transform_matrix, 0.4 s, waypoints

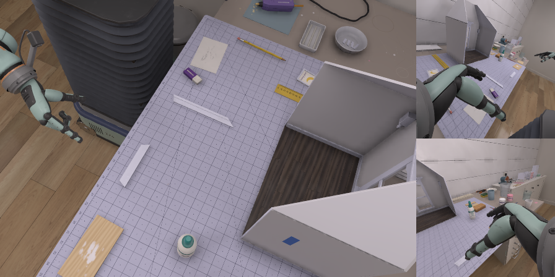R 264 -484 213, 68 37 -64, 52 -85 6, 61, tips 13 -11 103, 13 89 104, 5 37 66. L 336 48 202, -46 -72 -51, -86 51 5, 81, tips 13 10 103, 18 -89 104, 3 -89 105. Camera 595 -707 834, -11 44 -89, 90 42 10
right matrix: 0.525 0.515 0.678 0.264 0.369 -0.855 0.365 -0.484 0.767 0.058 -0.638 0.213; gripper: 0.061; thumb: 0.013 -0.011 0.103; index: 0.013 0.089 0.104; middle: 0.005 0.037 0.066
left matrix: -0.228 -0.859 -0.459 0.336 -0.463 0.510 -0.725 0.048 0.857 0.047 -0.514 0.202; gripper: 0.081; thumb: 0.013 0.010 0.103; index: 0.018 -0.089 0.104; middle: 0.003 -0.089 0.105

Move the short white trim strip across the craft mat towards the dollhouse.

right matrix: 0.506 0.582 0.636 0.271 0.426 -0.810 0.402 -0.482 0.750 0.067 -0.658 0.200; gripper: 0.048; thumb: 0.013 -0.002 0.103; index: 0.013 0.079 0.102; middle: 0.005 0.036 0.063
